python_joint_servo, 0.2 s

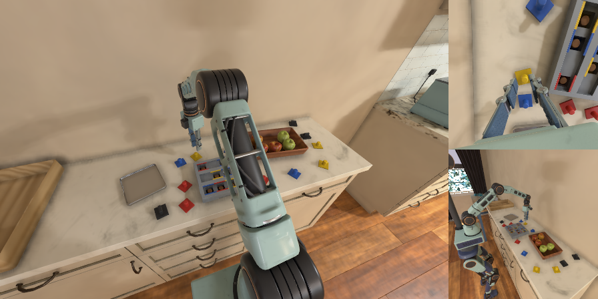R joints -3 48 4 69 -3 63 71, 647 54 81, 0 0 -100, -90 -43 0, 30. Torso joints 395. Base. Camera -1 110 637, 70 -22 -68, -30 -95 0
arm.servo_j([-0.048, 0.834, 0.070, 1.199, -0.057, 1.106, 1.246])
arm.gripper.move(0.030)
torso.move(0.395)
base.move(0.000, 0.000, 0.000)

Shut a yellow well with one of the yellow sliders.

arm.servo_j([-0.063, 0.855, 0.065, 1.221, -0.052, 1.071, 1.274])
